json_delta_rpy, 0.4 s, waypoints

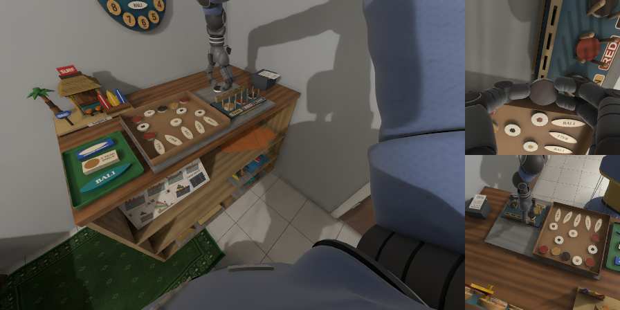R 894 -135 106, 1 0 -100, -82 -57 -1, 37, tips 0 -30 159, 15 26 159, -15 33 161. Base. Camera 134 -22 455, 65 -15 -74, -23 -97 0

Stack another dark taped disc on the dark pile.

{"arm": {"position": {"x": 8.4, "y": -159.2, "z": -4.8}, "rotation": {"roll": -0.3, "pitch": 0.0, "yaw": 17.6}, "grip": 0.15, "thumb": {"thumb_x": 0.0, "thumb_y": 5.1, "thumb_z": -2.0}, "index": {"index_x": 0.0, "index_y": 0.0, "index_z": 0.1}, "middle": {"middle_x": 0.0, "middle_y": -8.3, "middle_z": -2.8}}, "base": {"forward": -0.1, "left": 0.1, "turn_left": 0.0}}
